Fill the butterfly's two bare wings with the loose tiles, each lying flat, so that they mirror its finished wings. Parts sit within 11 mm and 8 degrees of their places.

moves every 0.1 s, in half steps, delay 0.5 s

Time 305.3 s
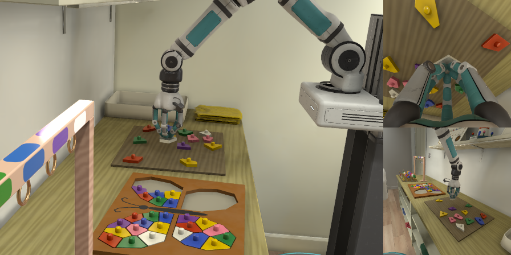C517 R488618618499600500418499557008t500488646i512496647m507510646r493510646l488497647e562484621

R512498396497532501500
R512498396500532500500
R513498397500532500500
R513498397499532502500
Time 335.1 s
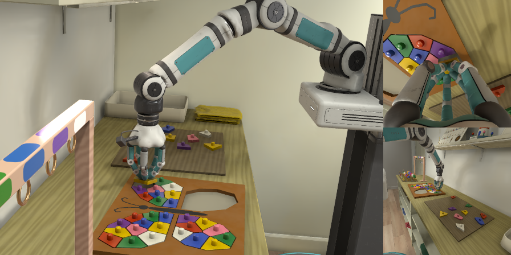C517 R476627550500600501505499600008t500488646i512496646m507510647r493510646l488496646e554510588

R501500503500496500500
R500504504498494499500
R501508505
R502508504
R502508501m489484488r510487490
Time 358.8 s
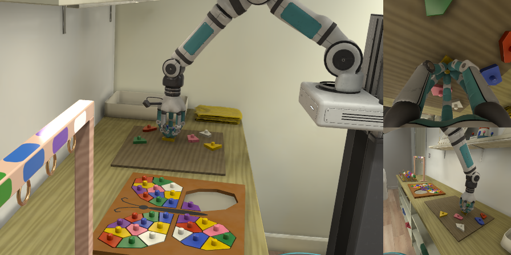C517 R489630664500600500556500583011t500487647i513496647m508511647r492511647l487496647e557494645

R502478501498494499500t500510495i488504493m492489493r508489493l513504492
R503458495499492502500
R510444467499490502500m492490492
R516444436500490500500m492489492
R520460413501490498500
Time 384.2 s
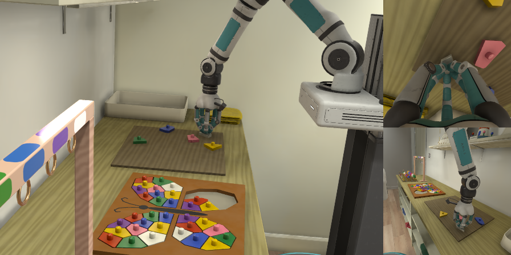C517 R524629685500600500408500539009t500488647i511496646m507510647r493510647l489496647e573482657

R496492424500462500500
R495496425500462500500
R495498425498462499500
R496498424498462499500
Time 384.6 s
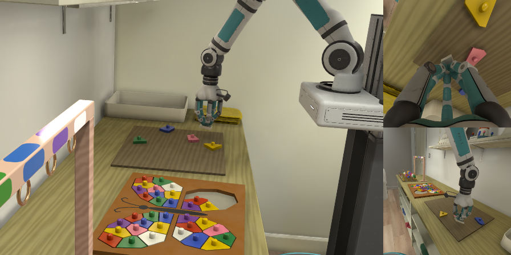C517 R523619677499600500401500517009t500488647i511497646m507510647r493510647l489496647e578475650

R494498423500462500500
R493498424499462502500
R495498425497460501500
R496498424498462499500
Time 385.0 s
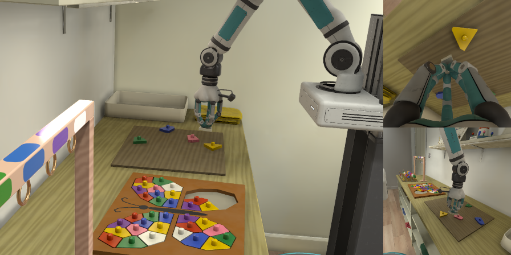C517 R522618660500600500401500489009t500488647i511497646m507510647r493510647l489496647e578472641

R496498424500462500500
R495498425500462500500
R495498425499462502500
R495500425497462501500
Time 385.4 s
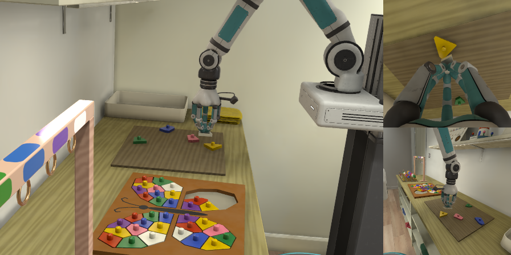C517 R520618644500600500408500460009t500488647i511497646m507510647r493510647l489496647e577471634

R495498425498462499500
R495498425500462500500
R495498425499462502500
R495498425497462501500
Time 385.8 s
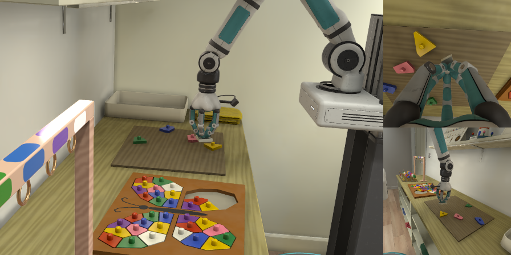C517 R519618627500600500423500436009t500488647i511497646m507510647r493510647l489496647e576471625

R495498425498462499500
R495498425500462500500
R495498425500462500500
R495498425498462499500
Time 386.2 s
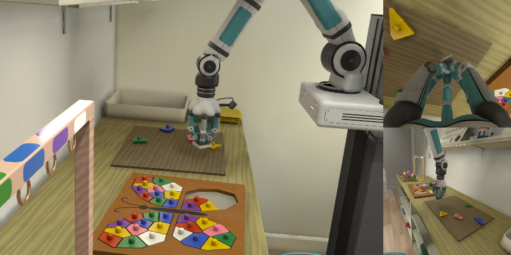C517 R517618608500600500448500415009t500488647i511497646m507510647r493510647l489496647e576472618

R495498425497462501500
R496498426497462501500
R495498425500462500500
R495498425500462500500
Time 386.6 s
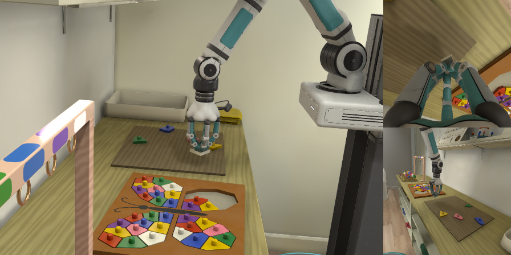C517 R516618594501600501471501404009t500488647i511497646m507510647r493510647l489496647e575474610

R495498425500462500500
R494496427497462501500
R495498425497462501500
R495498425499462502500
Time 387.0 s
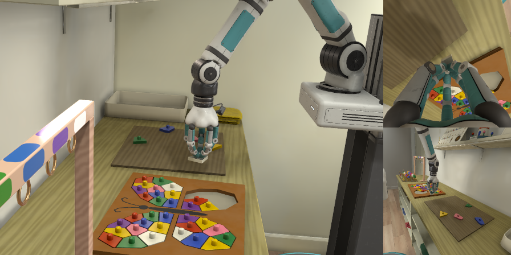C517 R514618577501600500499500400009t500488647i511496646m507510647r493510647l489496647e574477602

R496500426500462500500
R495504428498462499500
R494516430498462499500
R495526437499464502500m487484487r510484489
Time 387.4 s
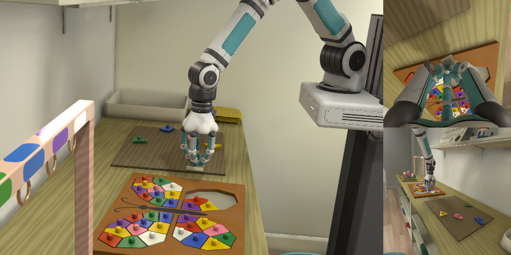C517 R512618560500600500527500404009t500488647i511496646m507510647r493510647l489496647e573481594

R498532460499472502500
R501530482499480502500
R502518497498490499500
hold
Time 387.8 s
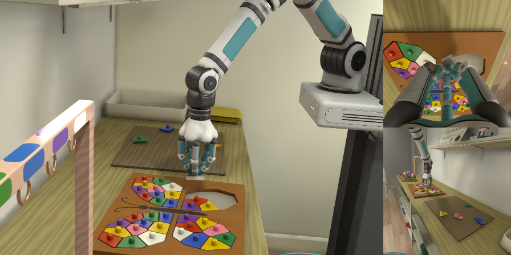C517 R511620544501600500554500416009t500488647i511496646m507510647r493510647l489496647e572487586

R502498501499500502500
hold
R502496501
hold
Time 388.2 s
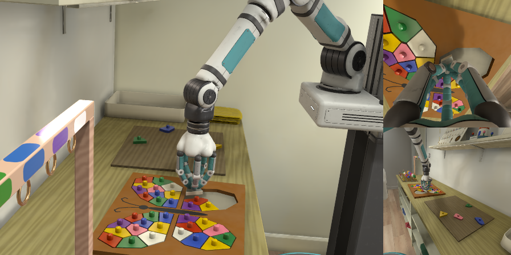C517 R510627538501600500567500425009t500488647i511497646m507510647r492510647l489496647e569493581

hold
R501496503
hold
hold
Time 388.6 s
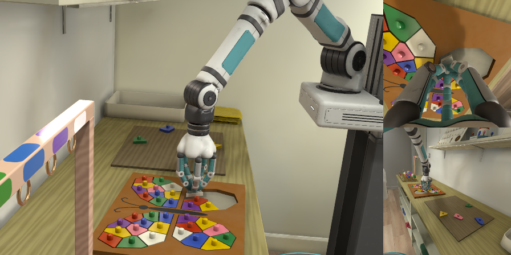C517 R510627538500600500567500425009t500488647i511497646m507510647r492510647l489496647e569493581

R502498504
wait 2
R502500501
R501504503
R501508503
R501508503498500499500
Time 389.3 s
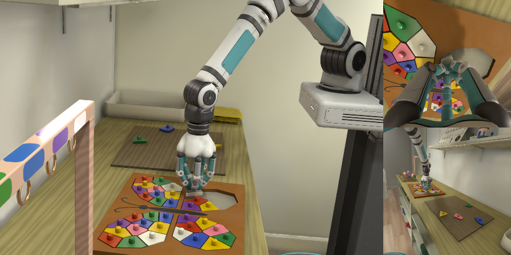C517 R510626539500600500567500425009t500488647i511497646m507510647r492510647l489496647e569492582

R502508501
R502508501500498500500
R500508500
R500506500
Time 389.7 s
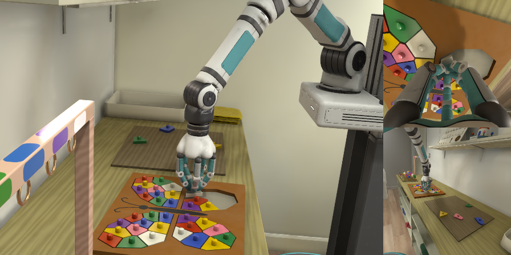C517 R510628539500600500567500425009t500488647i511497646m507510647r492510647l489496647e569493581

R500502500
hold
hold
hold
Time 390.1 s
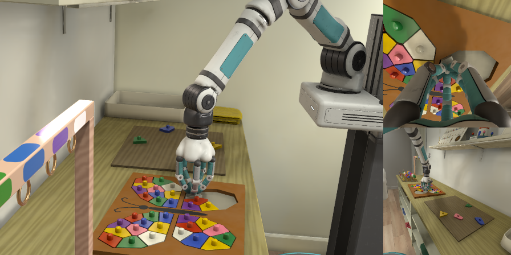C517 R510630538501600500567500426009t500488647i511497646m507510647r492510647l489496647e568495581

Rt500507496i491503495m493491494r506492495l510503495
Rt500501500i499500500m500499500r500499500l501500500
Rt500499500i501500500m500501500r500501500l499500500
Rm500501500
Rt500499499i501500499m500500499r500500499l500500499
Rm501501499r499501499l499500499
Rt500495499i505498499m503504499r497504499l496498499
Rt500494499i506498500m504505499r496505499l494498499
Rt500495500m503503500r497503500l495498500
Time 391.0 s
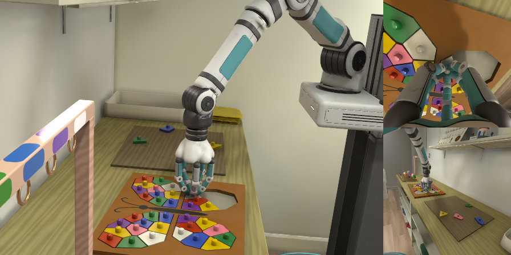C517 R510630538500600500567500426012t500487648i513496647m508512648r492512648l487496648e568495581

Rt500498500i502499501m501501500r499501500l498499500
R501486503
R501466503
R498454524
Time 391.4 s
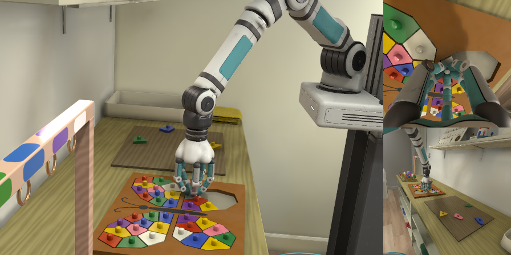C517 R510631538501600500567500426019t500483646i516495646m510514647r490514646l484495646e568495581

R493456565
R486468596
R484484608500502500500
R484494611
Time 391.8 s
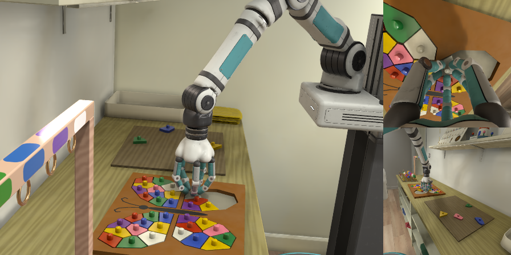C517 R510628538501600500567500426023t500481646i519494647m511515647r488516646l482494646e569493581

R484498611
R484498611
R484498611
R484496611
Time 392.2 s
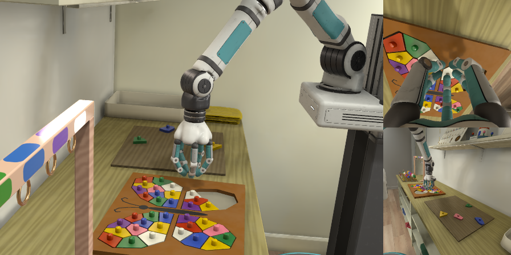C517 R506621559500600499567499425023t500481646i519494647m511515647r488516646l482494646e569486591

R486498612
R483498613
R484498611502502501500
R484498611
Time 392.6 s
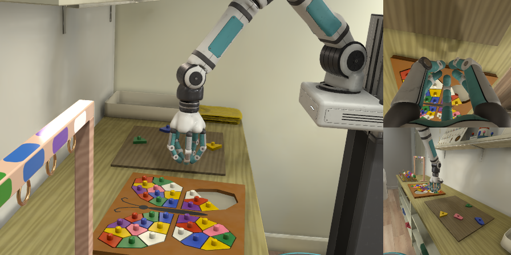C517 R503621580500600499567499425023t500481646i519494647m511515647r488516646l482494646e567482603

R484498611
R484498611
R484498611
R484498611
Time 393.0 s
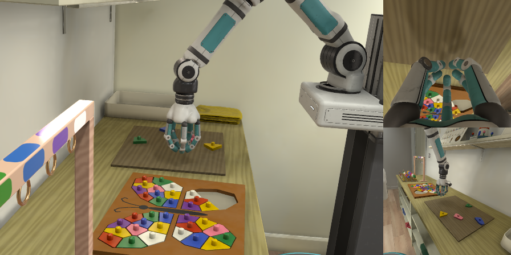C517 R499621607500600500566500425023t500481646i519494647m511515647r488516646l482494646e566481615

R484498611
R484498611500502500500
R484498611
R484498611
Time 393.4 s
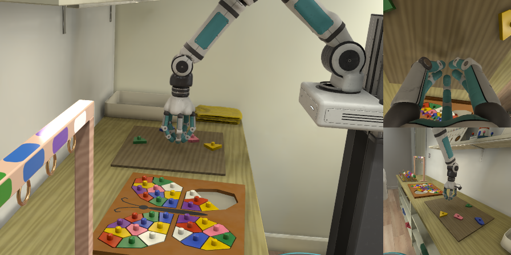C517 R496621628500600500566500425023t500481646i519494647m511515647r488516646l482494646e564482626

R484498611
R484498611
R484500611
R485502607
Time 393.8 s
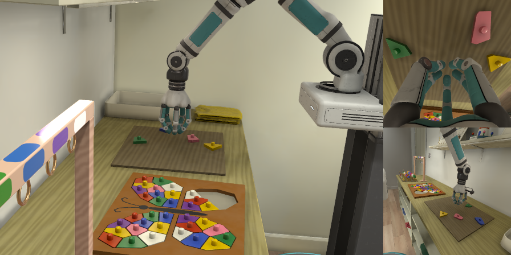C517 R492621652500600499565499424023t500481646i519494647m511515647r488516646l482494646e562486638

R485504598502502501500
R489510575
R495518545
R497518521
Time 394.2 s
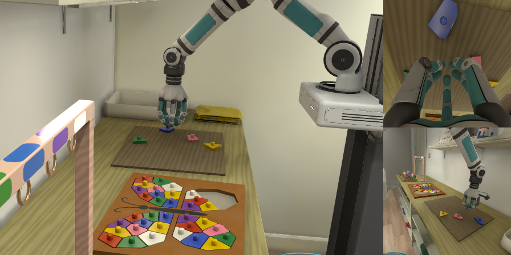C517 R489621676500600499565499424023t500481646i519494647m511515647r488516646l482494646e561492649

R500508507
hold
hold
hold
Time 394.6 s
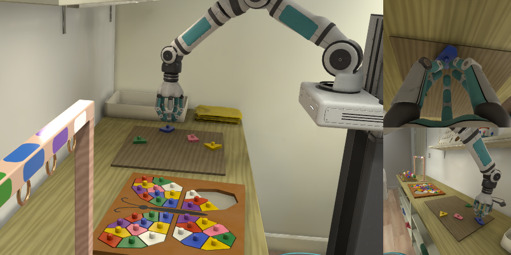C517 R486624692500600499565499424023t500481646i518494647m511515647r488515646l482494646e559499658

hold
hold
R502500497
hold
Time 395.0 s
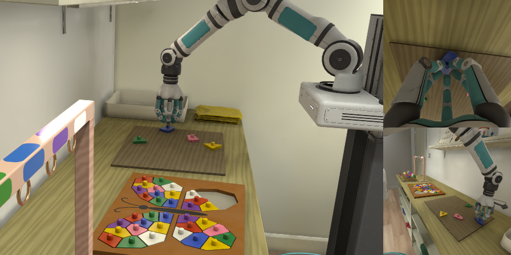C517 R486625693500600500565500424023t500481646i518494647m511515647r488515646l482494646e559500658

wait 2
R502514501t500503500i497501500m498497500r502498500l503501500
R502530501t500505500i495502500m497496500r503497500l504502500
R502528501m497496500r503497500l504502500
R500512500t500505500i495502500m497496500r503496500l505502500
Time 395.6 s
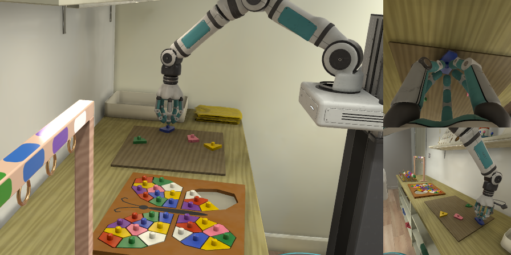C517 R486625693500600500565500424023t500481646i518494647m511515647r488515646l482494646e559500658

R503504499t500505500i495502500m497496500r503496500l505502500
Rt500505500i495502500m497496500r503496500l505502500
R503500499t500502499i496501498m497497498r502497498l503501498
Rt500507495i490503493m493491493r506492494l510503493
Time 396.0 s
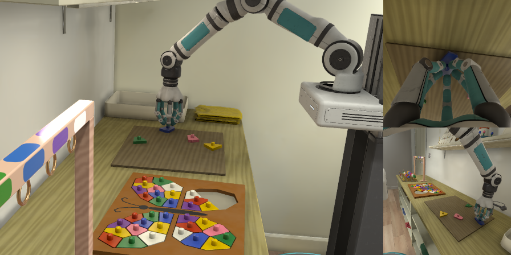C517 R486630693500600500565500424016t500485646i515495647m509512647r491513646l485495647e557503659

Rt500511492i483505488m490486488r510486489l517505488
R503496499500502500500t500513492i482506488m489484488r511485489l518506488
R503478499500508500500r510486489
R503456495500516500500t500512493m489485489
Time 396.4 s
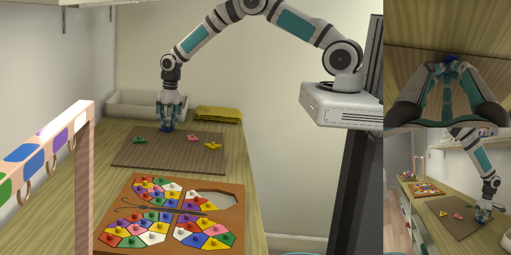C517 R486630693500600500565500424011t500487648i512496648m508511648r492511648l487496648e557503659

R508444470500526500500
R515442442500534500500
R519460419500538500500
R522480409500538500500
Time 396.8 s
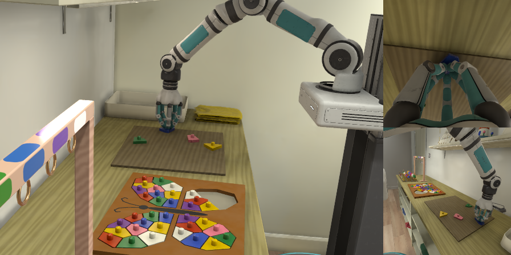C517 R486630693500600500564500423009t500488646i511496646m507510646r493510646l488496646e557502659

R522494406500538500500
R522496406500538500500
R523498405500538500500
R524498406498540499500
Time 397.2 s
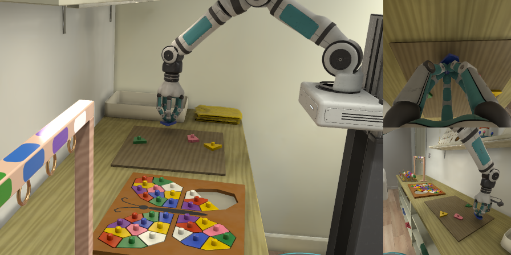C517 R488619685500600500546500411009t500488646i511496646m507510646r493510646l488496646e562492652

R524498406498540499500
R523498405500538500500
R523498405500538500500
R523498407498538499500
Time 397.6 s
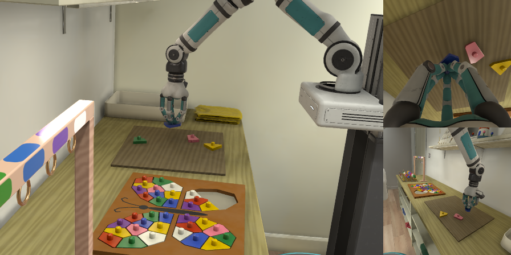C517 R492618664500600501519501402009t500488646i511496646m507510646r493510646l488496646e564485642

R523498407498540499500
R523498407499540502500
R524498406499538502500
R523498407498538499500
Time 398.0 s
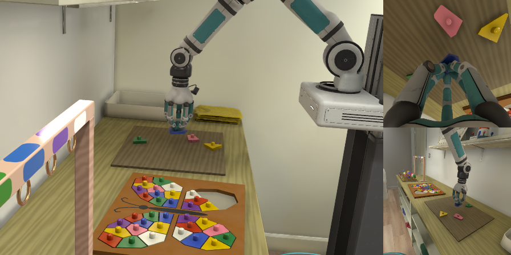C517 R497618644500600501490501400009t500488646i511496646m507510646r493510646l488496646e566480632

R522496406498540499500
R523496407498540499500
R523498407500538500500
R523498407500538500500
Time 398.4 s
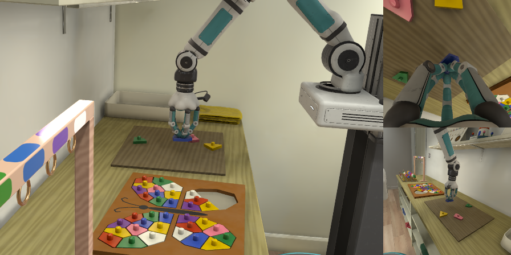C517 R502618623500600501462501408009t500488646i511496646m507510646r493510646l488496646e568478622

R523498407497538501500
R523498407497540501500
R523498407498540499500
R523498407500538500500
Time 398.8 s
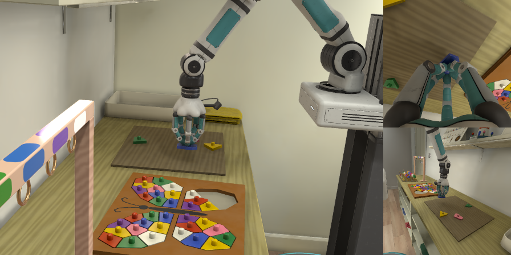C517 R506618602500600501437501423009t500488646i511496646m507510646r493510646l488496646e571477613

R523498407499538502500
R523498407497540501500
R523500407498540499500
R522502409498538499500
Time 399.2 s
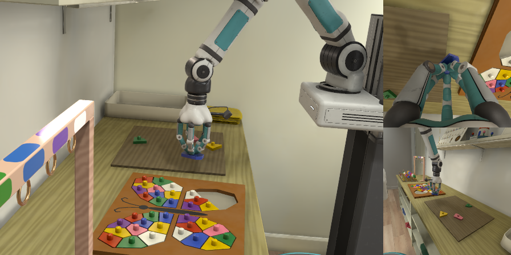C517 R511618579500600500415501447009t500488646i511496646m507510646r493510646l488496646e573478603

R522514413500538500500
R521526424500538500500
R514534452497530501500
R507532481497520501500
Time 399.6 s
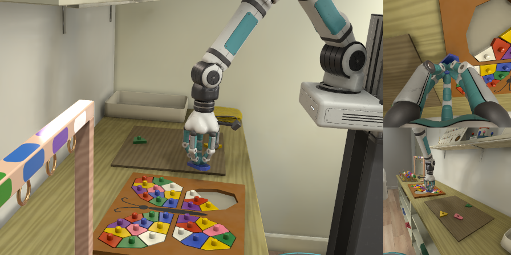C517 R515618561500600500405500470009t500488646i511496646m507510646r493510646l488496646e575480593

R502518497
R502504501499504502500
hold
hold
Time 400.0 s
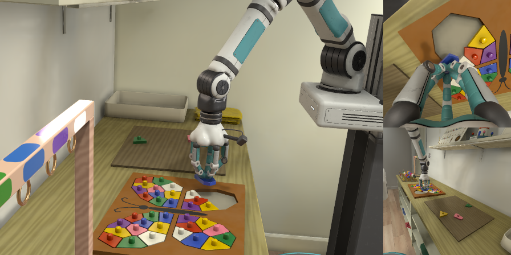C517 R519623543500600501400500497009t500488646i511496646m507510646r493510646l488496646e574485584

hold
hold
hold
R501496503
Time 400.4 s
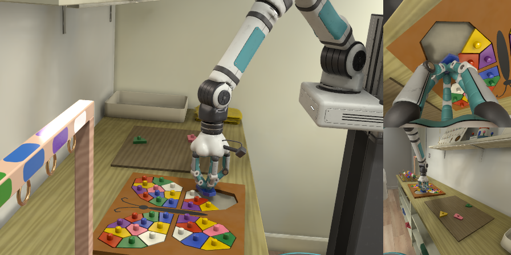C517 R520627542500600500400500505009t500488646i511496646m507510646r493510646l488496646e574487583

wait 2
R502498504
hold
R502500501500498500500
R503504499500496500500
R503508499502496501500
R502508501
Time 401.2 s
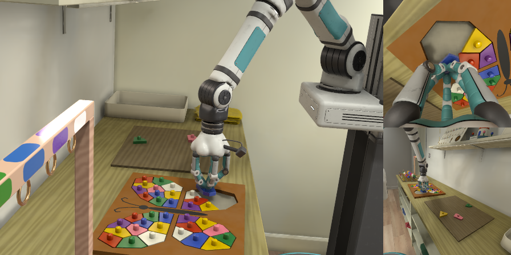C517 R520626542500600500400500504009t500488646i511496646m507510646r493510646l488496646e574487583

R501508503500500500500
R501508503
R499508502
R499506502
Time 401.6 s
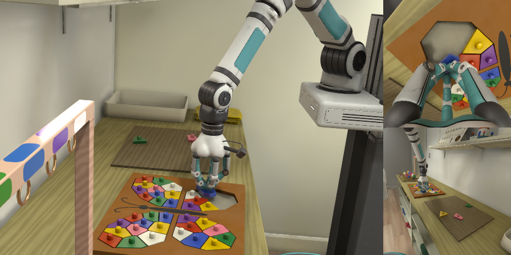C517 R520628542500600501400500502009t500488646i511496646m507510646r493510646l488496646e573488582

R499504502500502500500
hold
R501498503
hold
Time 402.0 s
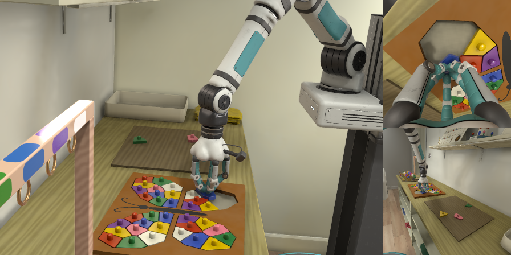C517 R519630542500600501400500502009t500488646i511496646m507510646r493510646l488496646e572489582

hold
Rt500507496i490503494m494491494r506491494l511503494
Rt500501499i498501499m499498499r501498499l502501499
Rt500499500i501500500m500501500r500501500l499500500
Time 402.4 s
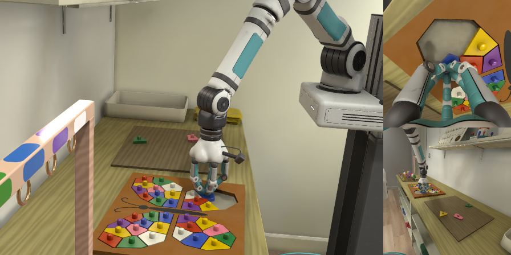C517 R519631542500600501400500503008t500488646i511496646m507510646r493510646l488496646e572490582

Rm500501500r500501500
Rt500499500i501500500m500501500r500501500
Rm501501499r500501499l499500499
Rt500496499i504499499m503503499r498503499l496499499
Ri505498499m503504499r497504499l495498499
Rt500497500m502503500r498502500l497499500
Ri503499501r499501501
R502490501t500499501l500500501
R502470501r500500501
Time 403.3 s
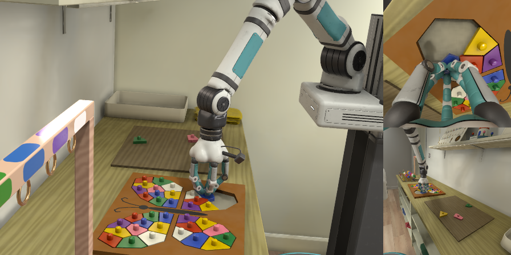C517 R519631542500600501400500503014t500485646i513496646m509512646r491513646l485495646e572490582

R502454517
R499454555
R494466587
R495482601
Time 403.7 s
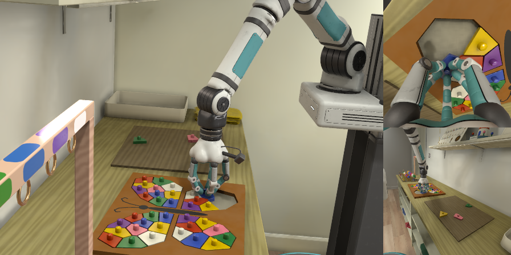C517 R519630542500600501400500503021t500482646i518494647m511515646r489515646l482494646e572490582

R495492605
R495496605500500500500
R495498605
R495498605
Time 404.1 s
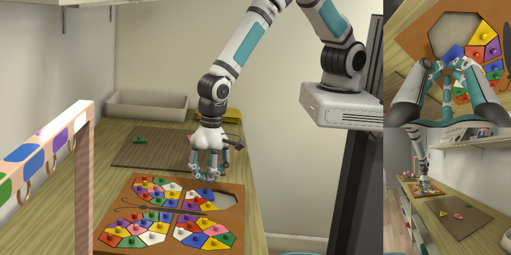C517 R518622552500600500400500503021t500481647i518494647m511515646r489515647l482494647e575482589

R494498607
R494498607
R495498605
R495498605
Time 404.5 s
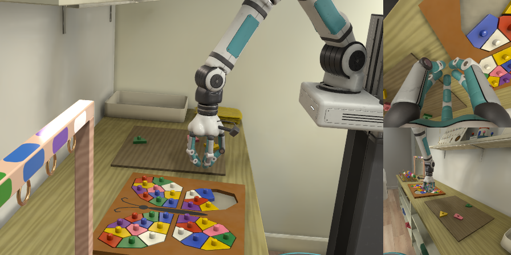C517 R517621575500600500400500503021t500481647i518494647m511515646r489515647l482494647e574478600

R495498605
R495498605
R495498605
R492498606
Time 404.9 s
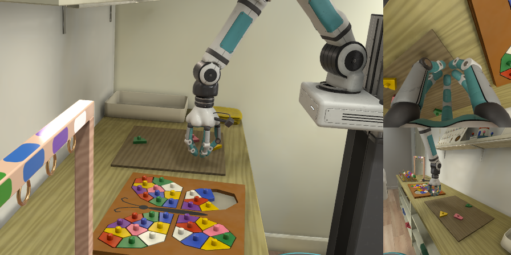C517 R515621597500600500400500503021t500481647i518494647m511515646r489515647l482494647e573475611

R492500606
R495500605
R495498605500500500500
R495498605
